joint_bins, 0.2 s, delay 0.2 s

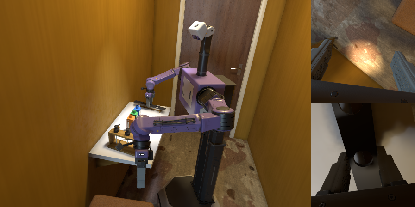R joints 97 113 58 120 51 82 22, 293 -497 47, 0 0 -100, -59 -81 0, 43. L joints 137 74 39 86 42 103 -29, 501 610 256, 6 46 -89, -7 -88 -46, 94. Torso joints 811. Base. Camera 581 1222 879, -18 -89 -43, -98 17 5

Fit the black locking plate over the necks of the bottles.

139 117 143 139 127 161 167 90 128 128 128 128 128 128 128 255 128 128 128 128
